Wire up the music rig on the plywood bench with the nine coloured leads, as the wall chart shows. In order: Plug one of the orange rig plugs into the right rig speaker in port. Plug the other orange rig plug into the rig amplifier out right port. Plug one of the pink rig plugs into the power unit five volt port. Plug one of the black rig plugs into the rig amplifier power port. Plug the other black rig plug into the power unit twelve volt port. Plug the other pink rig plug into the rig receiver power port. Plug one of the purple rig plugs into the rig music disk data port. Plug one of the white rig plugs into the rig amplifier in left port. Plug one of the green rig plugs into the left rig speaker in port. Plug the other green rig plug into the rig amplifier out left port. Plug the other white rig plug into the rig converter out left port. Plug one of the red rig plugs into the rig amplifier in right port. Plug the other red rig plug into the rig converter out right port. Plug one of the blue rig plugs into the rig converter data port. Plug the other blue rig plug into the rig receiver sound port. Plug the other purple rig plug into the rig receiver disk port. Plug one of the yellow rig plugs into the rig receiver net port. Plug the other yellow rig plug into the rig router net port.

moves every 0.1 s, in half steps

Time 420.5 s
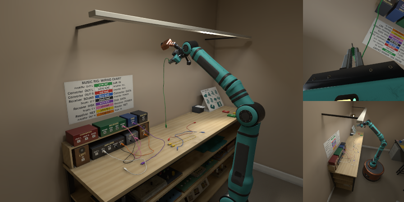C514 R532518621450542576457564436010

R446484334510460489500
R437490338509458490500
R425502345509458492500
R415512349508458492500
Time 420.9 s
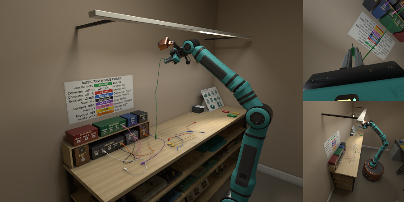C514 R520516591435541565478571433010

R403520356508458492500
R395526362507458491500
R389530365506458489500
R386534366507458486500
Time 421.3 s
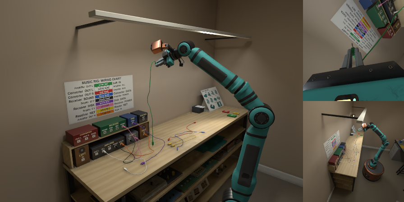C514 R503520569425542551497575434010

R386534366508460483500
R387534368509462481500
R386536371510464478500
R386536371512464477500
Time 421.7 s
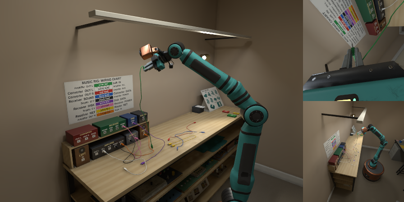C514 R484526548421548537519578440010

R388536372513464475500
R389536374517466473500
R391534379520468472500
R393536389522470471500
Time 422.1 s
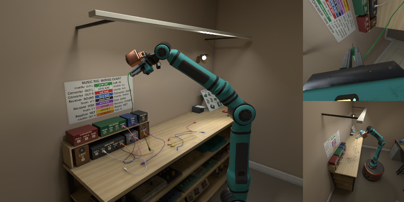C514 R466532528423557528541579454010

R397538403526472469500
R402546418530474468500
R408566437534476468500
R413592455539476468500
